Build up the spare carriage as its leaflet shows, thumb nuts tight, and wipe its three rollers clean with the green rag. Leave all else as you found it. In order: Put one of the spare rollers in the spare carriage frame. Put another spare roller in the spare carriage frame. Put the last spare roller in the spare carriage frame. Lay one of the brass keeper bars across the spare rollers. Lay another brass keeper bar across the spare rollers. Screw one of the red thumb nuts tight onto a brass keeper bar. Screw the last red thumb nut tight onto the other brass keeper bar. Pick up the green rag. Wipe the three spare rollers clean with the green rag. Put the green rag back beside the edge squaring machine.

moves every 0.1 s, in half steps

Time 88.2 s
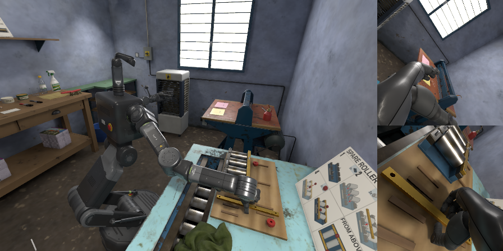C524 R565656386521597492536500593013t517527607i517566608m506544574r490540566l478539559e481607399 L461593618599490492492496400096t515512623i521394624m504394625r487393622l472396602e380663565

Rt501503499i501495500
Rt500502499i500495500
Rt500502500i501495500
Rt500503500i500501500
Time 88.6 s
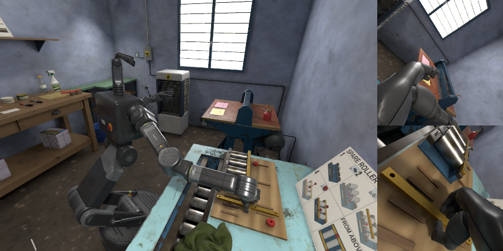C524 R565656386521597492536500593006t517531606i518560608m506544574r490540566l478539559e481607399 L461593618599490492492496400096t515512623i521394624m504394625r487393622l472396602e380663565

hold
Rt500501499i500497499
Rt500503497i501492497m500500497r500500497l501501498
Rt501506497i502490496
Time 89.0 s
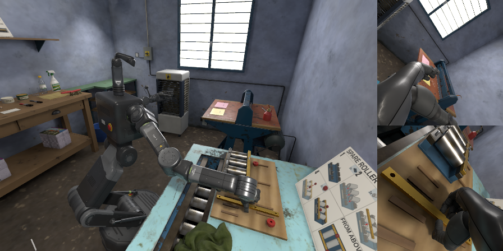C524 R564656386521598492536500593005t517533606i518561608m506544574r490540566l478539559e481607399 L461593618599490492492496400096t515512623i521394624m504394625r487393622l472396602e380663565

Rm500500497r500500497l501500497
Rt501507497i502491496m500500497r500500497l500500498
Ri501491496m500500497l500500498
Rm500500497r500500497l500500498
